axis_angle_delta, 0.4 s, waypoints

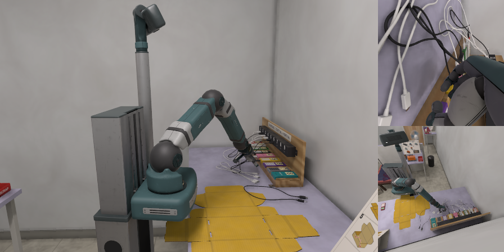R 443 614 49, 64 11 -76, -18 98 0, 11, tips 17 29 107, 17 66 107, 6 44 74. Base. Camera 264 -845 580, -14 97 -20, 99 14 -3

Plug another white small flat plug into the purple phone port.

position: -0.1 -1.9 -3.2; rotation: 0.41 0.20 -0.89 0.9; gripper: 1.1; thumb: 0.0 0.0 0.0; index: 0.0 0.0 0.0; middle: 0.0 0.0 0.0
base: 0.0 0.0 0.0
